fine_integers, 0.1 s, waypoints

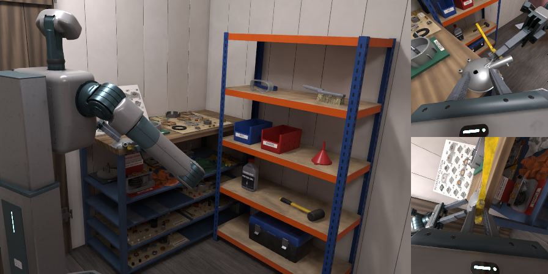R 549 72 881, 41 87 -28, 9 -34 -93, 21. L 558 188 906, 48 -60 -65, -78 -63 0, 57. Base. Camera -822 -1152 1470, 84 47 -28, 50 -86 4
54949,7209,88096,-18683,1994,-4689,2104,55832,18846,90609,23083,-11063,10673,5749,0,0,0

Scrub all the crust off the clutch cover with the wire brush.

56501,7075,88236,-18637,2221,-4798,32,55742,18818,89269,23282,-11153,10353,5754,-4,-17,-7
